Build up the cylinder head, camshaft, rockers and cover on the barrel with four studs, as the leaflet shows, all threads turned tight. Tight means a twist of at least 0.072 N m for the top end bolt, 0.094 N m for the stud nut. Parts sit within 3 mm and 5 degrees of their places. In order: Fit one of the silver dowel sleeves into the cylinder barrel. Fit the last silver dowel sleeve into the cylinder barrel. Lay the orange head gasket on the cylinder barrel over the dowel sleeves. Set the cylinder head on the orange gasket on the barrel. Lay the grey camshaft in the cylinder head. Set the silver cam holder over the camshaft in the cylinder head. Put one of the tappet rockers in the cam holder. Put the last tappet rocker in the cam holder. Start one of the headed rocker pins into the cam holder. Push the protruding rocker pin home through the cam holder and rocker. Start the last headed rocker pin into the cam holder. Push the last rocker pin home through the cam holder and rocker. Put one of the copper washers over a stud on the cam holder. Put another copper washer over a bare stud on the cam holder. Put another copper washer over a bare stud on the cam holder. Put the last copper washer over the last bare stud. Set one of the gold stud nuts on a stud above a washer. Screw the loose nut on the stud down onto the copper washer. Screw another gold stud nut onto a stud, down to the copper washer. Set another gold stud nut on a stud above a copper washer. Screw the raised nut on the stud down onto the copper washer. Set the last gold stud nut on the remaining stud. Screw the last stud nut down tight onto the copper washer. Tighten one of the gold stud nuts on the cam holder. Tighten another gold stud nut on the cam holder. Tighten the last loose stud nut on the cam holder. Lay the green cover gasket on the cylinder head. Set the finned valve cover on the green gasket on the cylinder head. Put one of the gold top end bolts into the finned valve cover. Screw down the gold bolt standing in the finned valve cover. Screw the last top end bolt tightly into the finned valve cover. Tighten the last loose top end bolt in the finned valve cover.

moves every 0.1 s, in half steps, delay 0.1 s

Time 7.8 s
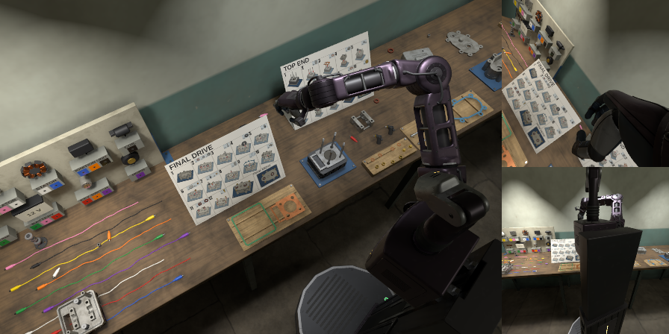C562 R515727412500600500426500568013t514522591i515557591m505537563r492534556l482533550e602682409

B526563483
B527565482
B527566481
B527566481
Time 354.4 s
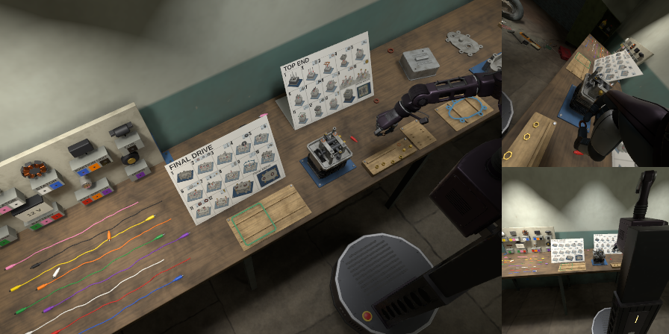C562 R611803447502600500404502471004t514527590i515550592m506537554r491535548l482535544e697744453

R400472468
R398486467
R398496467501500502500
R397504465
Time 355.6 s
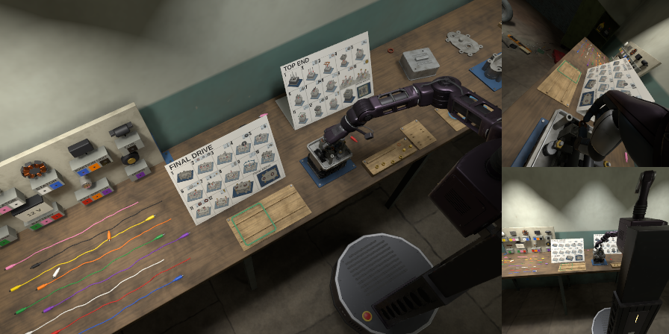C562 R563803432499600499405499470004t514527591i515550591m506537554r491535548l482535544e649749450

R500506500507500501500
R502510499513500500500
R504506498
R501502497504500500500
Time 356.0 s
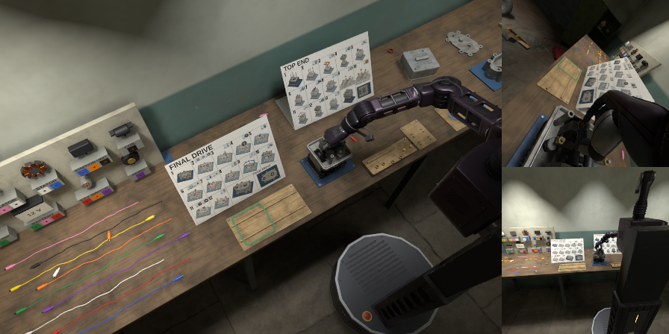C562 R563805432499600505405500470005t514526591i515549591m506537554r491535548l482535544e649749450

hold
hold
hold
R499504498
R499508498
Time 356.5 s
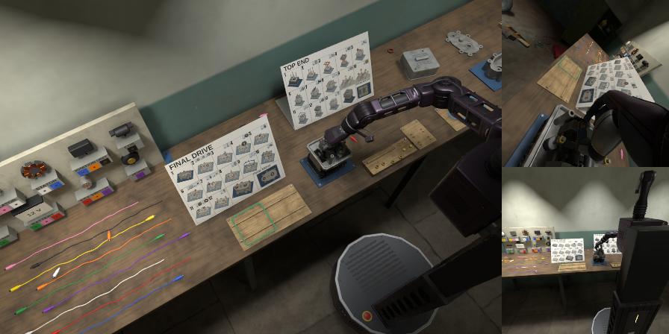C562 R563805432499600506405501470005t514526591i515549591m506537554r491535548l482535544e649749450

R500510496499500498500
R500508496i501497499
hold
Rt501505497i500499501
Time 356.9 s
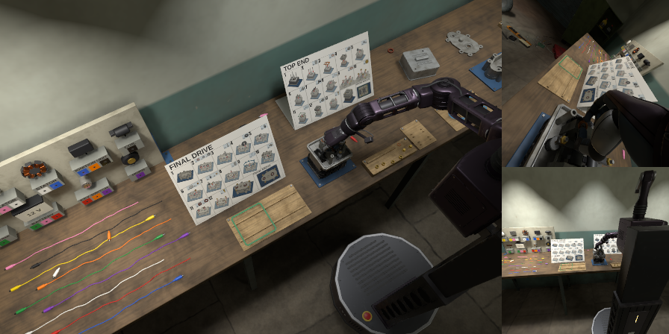C562 R563807432499600505405501470003t514527591i516547590m506537554r491535548l482535544e649750449

Ri500498500
Ri500497500
Rt500501500i500498500
R499500498i500499499
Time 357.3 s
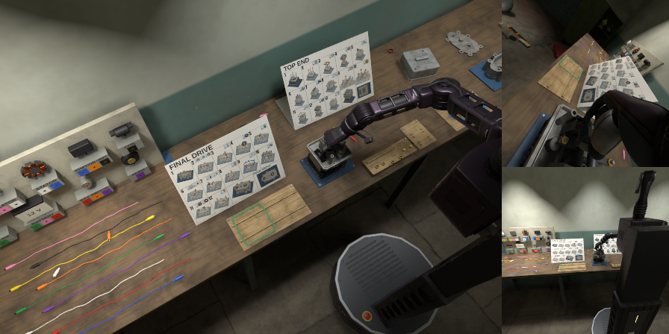C562 R563807432499600505405501470000t515530589i516547590m506537554r491535548l482535544e649750449

R497500499t500499500i500501500
R496498500t500497500i500504500
R495496498
R494496496i500504500m500500502r500500501l500500501
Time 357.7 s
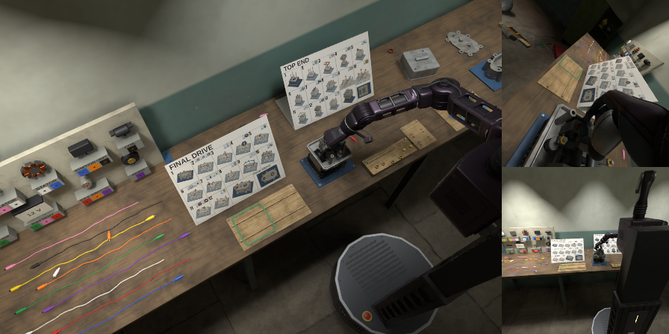C562 R562806432500600505405501470002t514529589i516549590m506537554r491535548l482535544e648750449

R495496494t500498501i499503501m500500505r500499504
R495496496l501498503
Rt500499501m500500504r500500503
R498498496r500500502l500499502
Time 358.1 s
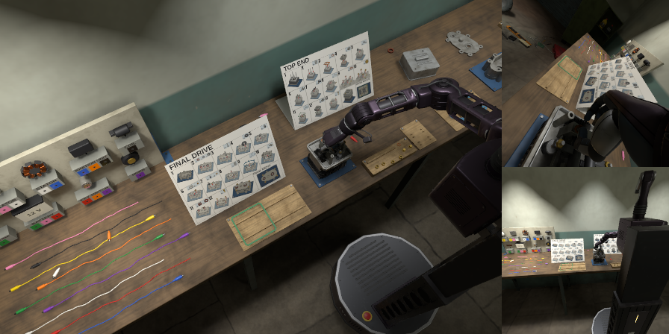C562 R561806432500600505405501470006t514526590i515552591m506537559r492534552l482534546e648750449

Rm499500502r500500502l500500503
Rl500500501
Rl500500501
Rl500500501
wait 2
R498502496
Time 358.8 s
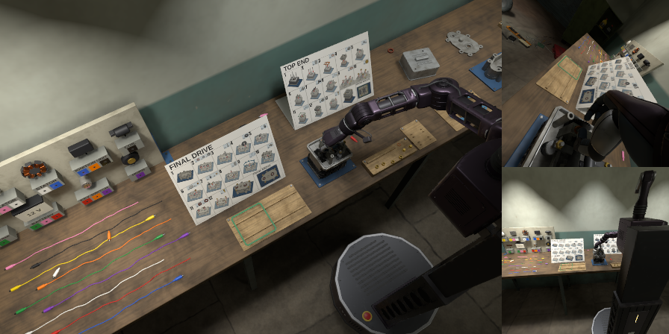C562 R561806432499600505405501470007t514526590i515553591m505537561r492534554l482533549e648750449

R495502496
R495502496
R495504496
R493504495
